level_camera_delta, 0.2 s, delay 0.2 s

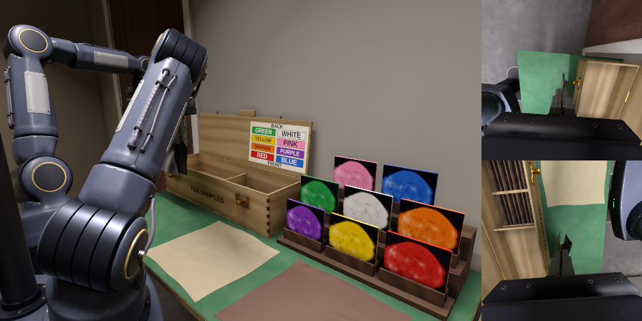R -193 159 874, 0 100 0, -73 0 -69, 2. L -331 157 1021, 0 100 -1, 73 0 68, 2. Base. Camera 412, -1 25 97, 100 3 0

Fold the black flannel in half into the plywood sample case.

R502495505500500500503 L501496504500500500503 B500500500
